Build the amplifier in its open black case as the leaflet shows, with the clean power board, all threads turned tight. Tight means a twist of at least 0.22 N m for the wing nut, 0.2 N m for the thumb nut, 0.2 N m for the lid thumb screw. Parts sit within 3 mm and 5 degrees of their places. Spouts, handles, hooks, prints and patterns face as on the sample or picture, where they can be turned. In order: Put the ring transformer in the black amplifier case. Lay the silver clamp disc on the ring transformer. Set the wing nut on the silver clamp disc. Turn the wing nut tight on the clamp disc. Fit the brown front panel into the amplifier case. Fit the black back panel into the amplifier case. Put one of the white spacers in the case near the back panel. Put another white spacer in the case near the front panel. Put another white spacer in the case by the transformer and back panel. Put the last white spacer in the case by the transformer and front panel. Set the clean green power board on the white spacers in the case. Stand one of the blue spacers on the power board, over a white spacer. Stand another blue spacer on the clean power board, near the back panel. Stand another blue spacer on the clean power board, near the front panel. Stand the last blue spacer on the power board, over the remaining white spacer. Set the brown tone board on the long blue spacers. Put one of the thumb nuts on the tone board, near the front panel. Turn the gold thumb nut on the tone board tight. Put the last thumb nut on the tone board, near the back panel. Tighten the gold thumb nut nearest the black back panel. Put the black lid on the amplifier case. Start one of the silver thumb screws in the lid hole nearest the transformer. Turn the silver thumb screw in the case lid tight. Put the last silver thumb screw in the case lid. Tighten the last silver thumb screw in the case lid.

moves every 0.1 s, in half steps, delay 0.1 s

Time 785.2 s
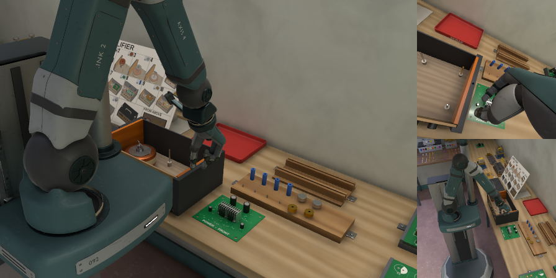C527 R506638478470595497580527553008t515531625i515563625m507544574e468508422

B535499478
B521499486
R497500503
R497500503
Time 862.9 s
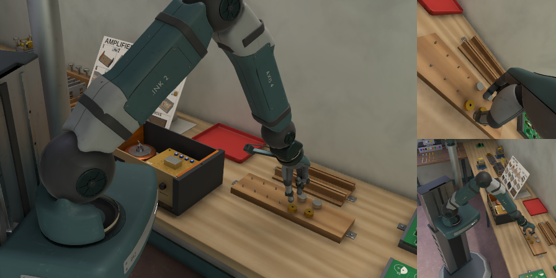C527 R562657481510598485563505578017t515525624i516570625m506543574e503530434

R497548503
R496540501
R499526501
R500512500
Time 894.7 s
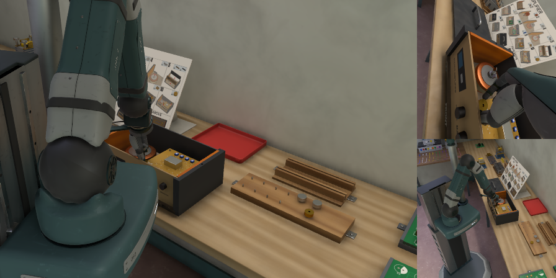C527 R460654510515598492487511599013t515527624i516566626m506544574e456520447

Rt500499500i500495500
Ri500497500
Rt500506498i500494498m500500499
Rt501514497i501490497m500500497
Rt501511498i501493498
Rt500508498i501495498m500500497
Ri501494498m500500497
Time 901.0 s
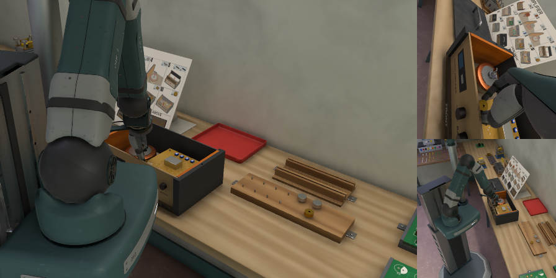C527 R459654510515598492486510599015t515525624i516566625m506544570e456520447

Rt487503500i513497500
Rt485507500i513494500
Rt491508500i509492500
Rt501511499i500489498
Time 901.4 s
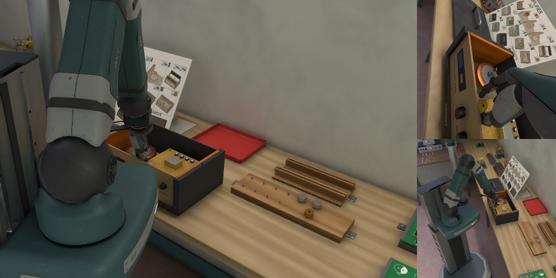C527 R459654510515598492486510599011t501528624i529563625m506544570e456520447

Rt510515498i494485496
Rt513516497i491484494
Rt514510499i493489496
hold
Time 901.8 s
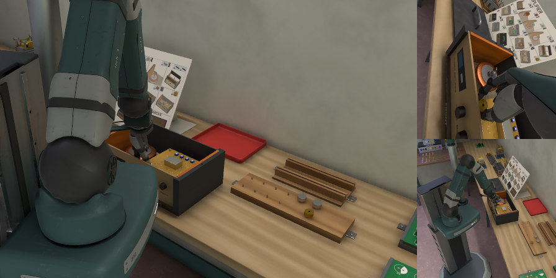C527 R460654510515598492487510599001t502533624i528555624m506544570e456520447

Rt515511498i494490496
Rt514513496
Rt514514495i494490494
Rt513515495
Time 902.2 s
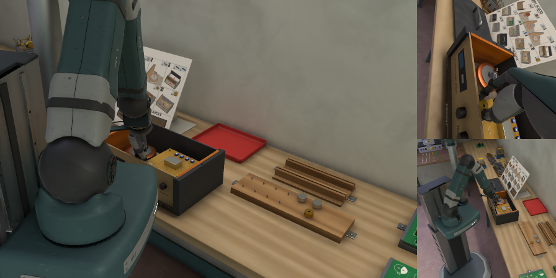C527 R459654510515598492486511598005t506530625i525556625m506544570e456520447

Rt514516495i495489495
Ri496488496
hold
Rt507498500i496505501
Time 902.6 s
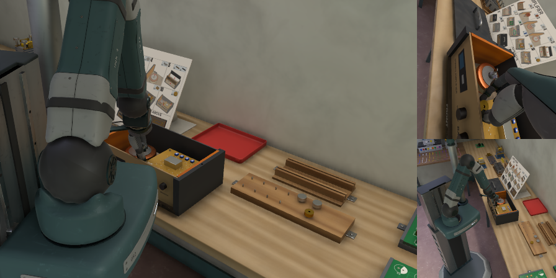C527 R459654510515599492486510598008t509528624i518559625m506544570e456520447

Rt507495500i497508500
Rt506496500i499508500
Rt498498500i505504500
Rt489502500i511499500
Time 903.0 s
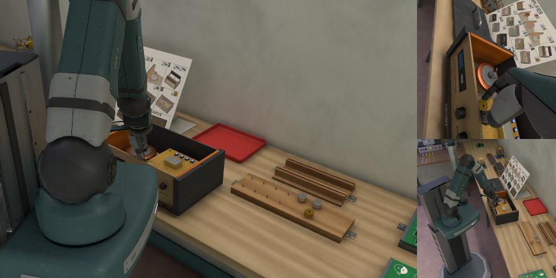C527 R459654510515598492486510599016t515524624i516567625m506544570e456520447

Rt485506500i514494500
Rt488508500i511493500
Rt497510499i503491499
Rt507514499i496487497
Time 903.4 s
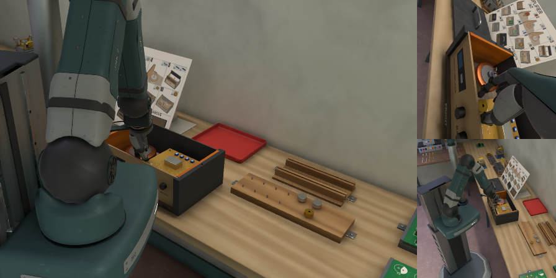C527 R459654510515598492486510599009t500529625i531561625m506544570e456520447

Rt512516498i491484495
Rt514511499i493489496
Rt514510498
Rt515511498
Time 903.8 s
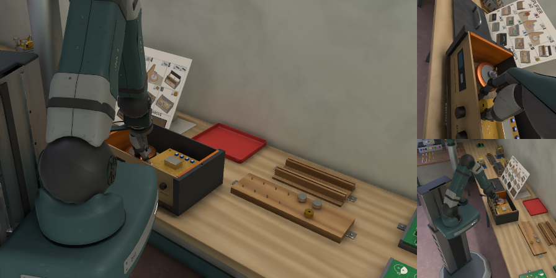C527 R459654510515598492486510599003t502533625i527556625m506544570e456519447

Rt515512497i495490495
Rt513514496i494490495
Rt513514495
Rt513515495i495489495
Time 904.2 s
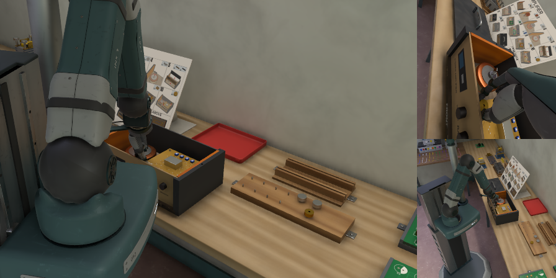C527 R459654509515598492486511598006t506530625i524557624m506544570e456520447

Rt513516495i495489495
Rt513517495
Rt508516495i498488495
Rt506508497i500496498
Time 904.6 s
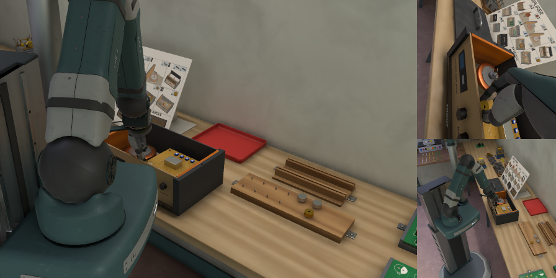C527 R459654510515599492486510598009t510528624i517559624m506544570e456520447

Rt505498499i500506500
Rt505496500i499508501
hold
Rt503498500
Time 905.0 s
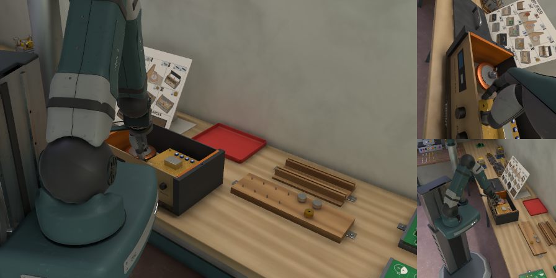C527 R459654510515598492486510599016t514524624i517566625m506544570e456520447

Ri499501500
hold
Rt500500501
Ri499502500m500499503
hold
Rt500505500i499496500m500500503
Rt501507500i500496500
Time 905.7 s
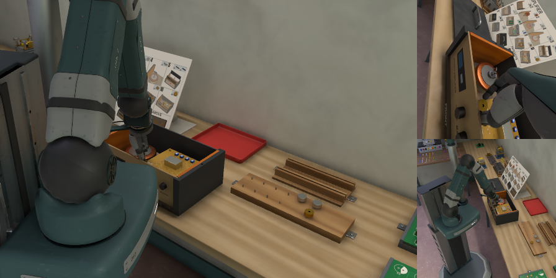C527 R459654510515598492486510599017t515524625i515569625m506543573e456520447

Rt500506500i500495500
Rt500501500i500495500m500500501
Rt500500499
Rt500506498i500498499
Rt501513497i501493498m500500498
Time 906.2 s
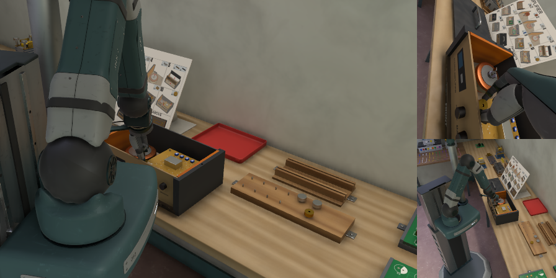C527 R459654510515598492486510599012t515526624i515563625m506543574e456520447

Rt502519496i502488496m500500497
Rt502519495i502486495
Rm500500497
Rm500500497
Ri502487496m500500497
Rm500500497
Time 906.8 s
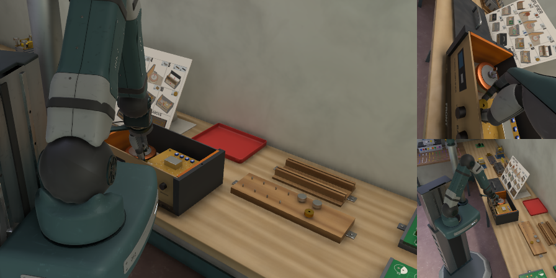C527 R459654510515598492486510599010t515528625i515562625m507544570e456520447

hold
Rm500500497
hold
Rm500500497
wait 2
Rm500501498
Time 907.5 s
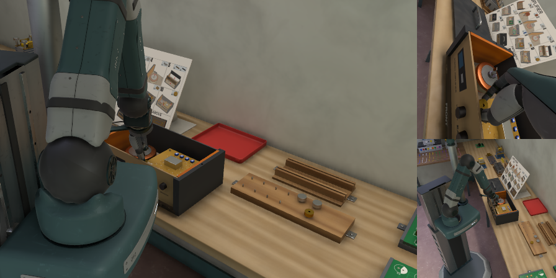C527 R459654510515598492486510599010t515528625i515563625m507544563e456520447

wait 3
Rt501510497i502491497m500500501
Rt500497500i500503500m500500502
Rt498495500i501505500m500499503
Rt494497500i506504500m500500503
Rt488502500i511499500m500500503
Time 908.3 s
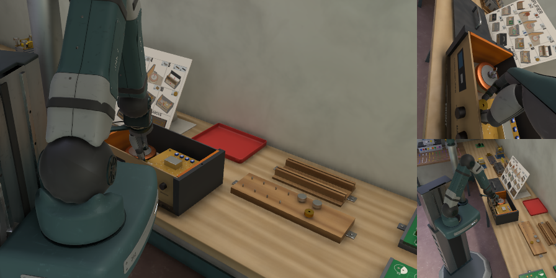C527 R459654510515598492486510599015t514525625i516566625m507544565e456520447

Rt486506500i514494500
Rt489508500i510492500m500500502
Rt498510500i502491499
Rt508514499i495487497
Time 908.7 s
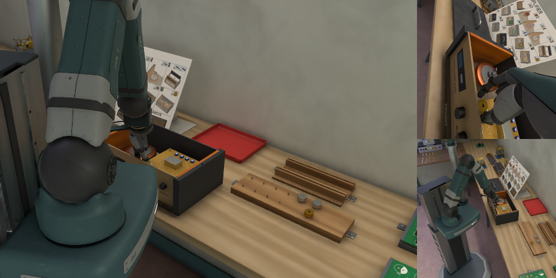C527 R459654510515598492486510599008t499530625i531560625m507544568e456520447

Rt513516498i491484495m500500501
Rt515511499i494489496
Ri494490496m500500501
Rt516510498i495490495
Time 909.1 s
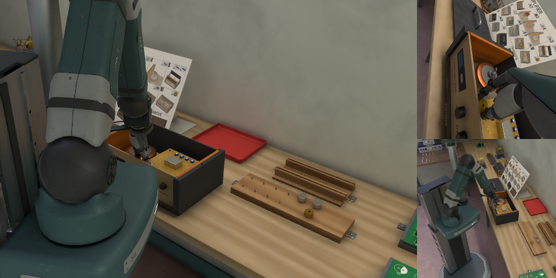C527 R459653510515598492486510599001t501534625i527556625m507544569e456519447

Ri494490495
Rt517513496
Ri495489494
Rt518515496i495489495m500500501
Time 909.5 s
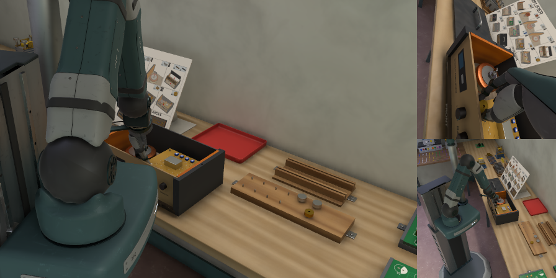C527 R459654510515598492486510598004t501532624i523557625m507544569e456520447

Rt518516496
Ri497488495
Rt512498501i496504501
Rt511496501i497507501
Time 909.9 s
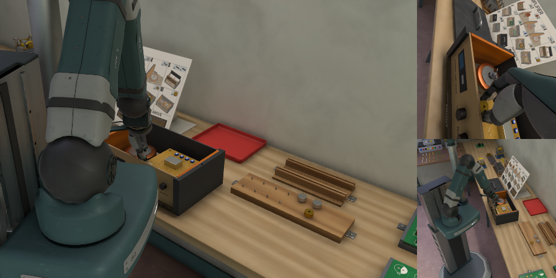C527 R459654510515598492486510598008t503529624i518559624m507544570e456520447

Rt511495500i498508500
Rt502498500i503505500
Rt492501500i509500500
Rt486505500i513495500
